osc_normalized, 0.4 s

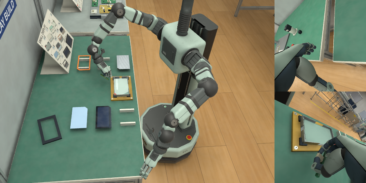R 477 -168 852, 0 -1 -100, -39 92 -1, 4, tips 14 26 90, 15 49 91, 5 38 52, -8 36 47. L 539 528 877, -13 -6 -99, -92 -37 14, 81, tips 12 27 93, 18 -106 93, 3 -107 94, -10 -107 91. Base. Camera 912 1007 2004, -35 -60 -72, -89 46 4

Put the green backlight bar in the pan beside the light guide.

[-0.228, 0.021, 0.004, 0.007, 0.003, 0.447, 1.00, 0.000, 0.000, 0.000, 0.000, 0.000, 0.000, 0.000, 0.000, 0.000, 0.000, 0.000, 0.000, 0.000, 0.000, 0.000, 0.000, 0.000, 0.000, -1.00, 0.000, 0.000, 0.000, 0.000, 0.000, 0.000, 0.000, 0.000, 0.000, 0.000, 0.000, 0.000, 0.000, 0.000, 0.000]
